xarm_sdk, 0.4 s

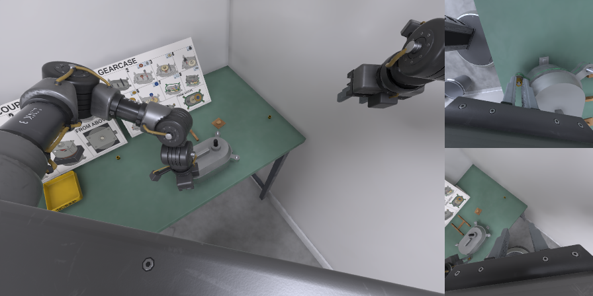R 531 -221 415, 50 5 -86, 10 -100 0, 41. L 380 185 76, 0 -1 -100, 93 36 0, 12. Base. Head 11 57. Camera 119 13 755, 53 10 -84, 19 -98 0
right.set_servo_cartesian([531.0, -220.8, 414.7, -179.7, -30.2, 5.3])
right.set_gripper_position(315)
left.set_servo_cartesian([379.6, 184.7, 76.0, 180.0, 0.4, 110.9])
left.set_gripper_position(95)
base.move(0.0, 0.0, 0.0)
head.move(10.9, 57.2)

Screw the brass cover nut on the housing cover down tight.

right.set_servo_cartesian([530.6, -220.6, 414.9, -179.7, -30.2, 5.3])
left.set_servo_cartesian([379.0, 184.6, 76.0, 180.0, 0.4, 58.7])
left.set_gripper_position(2)
